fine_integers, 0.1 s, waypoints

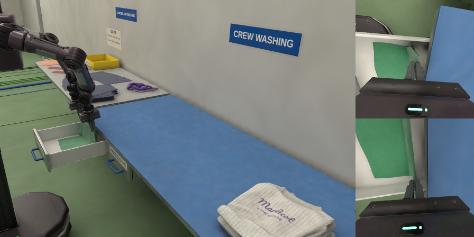R 442 -168 832, 12 0 -99, 99 -2 12, 4. L 444 61 832, 12 0 -99, 99 -2 12, 4. Base. Camera -88 -1836 1629, 52 76 -39, 83 -56 2
44207,-16797,83232,21835,21354,1323,389,44371,6128,83227,21806,21420,1240,407,0,0,0

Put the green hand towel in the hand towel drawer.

41359,-16866,82644,21859,21312,1303,0,41634,6186,82607,21774,21439,1309,0,-6,-14,4
